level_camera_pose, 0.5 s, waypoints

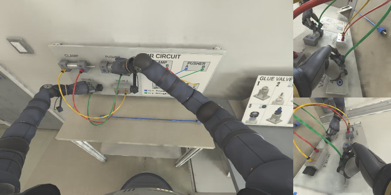R -132 390 492, -7 76 65, -99 -14 6, 6, tips 19 32 106, 19 60 108, 7 46 62, -10 43 56, -22 41 51. L -346 547 507, 30 72 63, -94 34 5, 7, tips 19 -31 107, 19 -60 108, 7 -45 63, -10 -43 56, -22 -42 51. Base. Camera 651, 0 77 64, 100 0 0
R467598373493576565401486506006t500500500i500500500m500500500r500500500l500500500 L413637377530572563406534505007t500500500i500500500m500500500r500500500l500500500 B500500500

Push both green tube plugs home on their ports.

R467598367493576565401486506013t498496501i499506499m500498511r500496507l501498506 L413637370530572563406535505011t499503500i499494500m499501510r500504506l501503507
